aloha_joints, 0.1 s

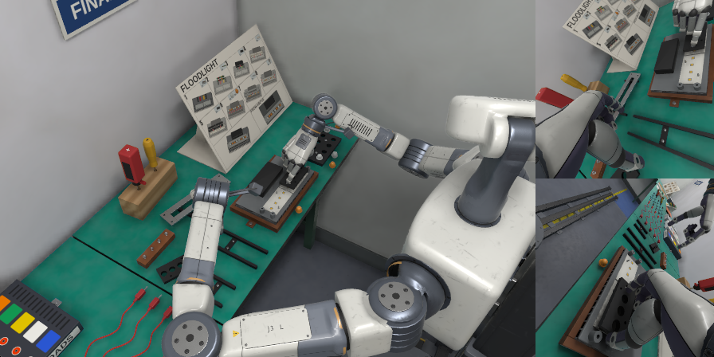R joints 43 29 -28 88 77 -92 -70, 570 -154 60, 20 5 -98, -17 99 1, 50, tips 15 1 124, 15 88 125, 6 44 68, -10 41 60, -22 41 54. L joints 82 52 -80 106 74 -59 21, 579 167 143, 0 0 -100, -82 57 0, 55, tips 15 1 125, 15 -95 126, 6 -44 74, -10 -40 66, -22 -39 60. Torso joints 619. Base. Camera -15 653 1068, 45 -52 -72, -75 -66 0
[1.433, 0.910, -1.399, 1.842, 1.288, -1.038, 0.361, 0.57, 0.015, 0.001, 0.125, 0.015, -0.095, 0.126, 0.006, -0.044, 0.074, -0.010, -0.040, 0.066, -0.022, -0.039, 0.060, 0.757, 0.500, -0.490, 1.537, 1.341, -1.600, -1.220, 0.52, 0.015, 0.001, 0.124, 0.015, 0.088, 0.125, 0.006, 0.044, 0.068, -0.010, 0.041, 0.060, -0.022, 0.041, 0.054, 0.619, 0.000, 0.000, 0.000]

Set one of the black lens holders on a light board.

[1.433, 0.910, -1.399, 1.842, 1.288, -1.038, 0.361, 0.57, 0.015, 0.001, 0.125, 0.015, -0.094, 0.126, 0.006, -0.044, 0.074, -0.010, -0.040, 0.066, -0.021, -0.039, 0.060, 0.746, 0.500, -0.492, 1.531, 1.336, -1.589, -1.232, 0.36, 0.015, 0.006, 0.124, 0.015, 0.082, 0.125, 0.006, 0.044, 0.067, -0.010, 0.041, 0.060, -0.021, 0.040, 0.054, 0.619, 0.000, 0.000, 0.000]
